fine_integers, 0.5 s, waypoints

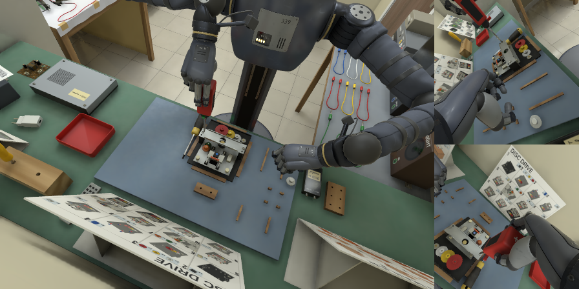R 431 -136 247, -3 3 -100, 100 8 -2, 37, tips 19 19 124, 23 72 125, 6 71 126, -11 43 56, -23 42 51. L 492 143 110, 0 0 -100, 8 100 0, 10, tips 18 -29 107, 18 -65 108, 6 -44 74, -10 -40 66, -21 -39 60. Camera 869 -32 708, -54 -6 -84, -26 96 10
43055,-13643,24693,-20965,-22808,-113,3740,1911,1887,12448,2296,7184,12542,582,7071,12576,-1071,4323,5576,-2251,4156,5062,49167,14344,10995,1219,31382,-13,1032,1765,-2905,10656,1801,-6497,10793,632,-4376,7411,-959,-4039,6592,-2089,-3909,5984

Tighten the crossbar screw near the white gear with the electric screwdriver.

43032,-13540,25021,-20856,-22878,-131,2194,1790,3089,12248,2216,6398,12424,572,6615,12453,-985,4324,5652,-2207,4157,5066,49108,14315,11047,1241,31397,52,1112,1763,-2822,10692,1819,-6506,10783,633,-4388,7360,-970,-4177,6433,-2143,-3915,5897
